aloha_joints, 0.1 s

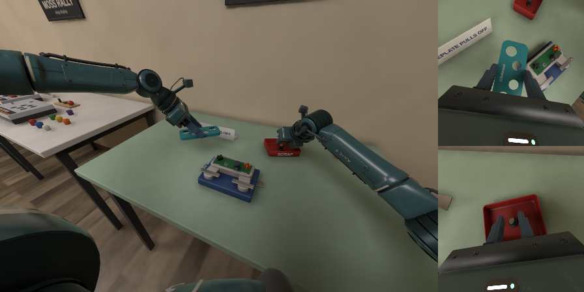R joints 70 18 -59 71 -134 68 27, 687 -72 46, 62 22 -75, 32 -95 -2, 30. L joints -41 127 36 98 141 -44 139, 528 237 134, 35 -52 -78, -83 -55 0, 56. Torso joints 246. Base. Head 18 35. Camera 113 27 390, 77 25 -58, 31 -95 0
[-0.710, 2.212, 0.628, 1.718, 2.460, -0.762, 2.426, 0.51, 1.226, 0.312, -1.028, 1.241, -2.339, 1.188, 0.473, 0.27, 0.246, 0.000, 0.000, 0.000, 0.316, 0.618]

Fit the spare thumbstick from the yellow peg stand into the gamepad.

[-0.709, 2.212, 0.628, 1.719, 2.460, -0.762, 2.426, 0.42, 1.285, 0.311, -1.008, 1.240, -2.302, 1.246, 0.458, 0.27, 0.246, 0.000, 0.000, 0.000, 0.316, 0.618]
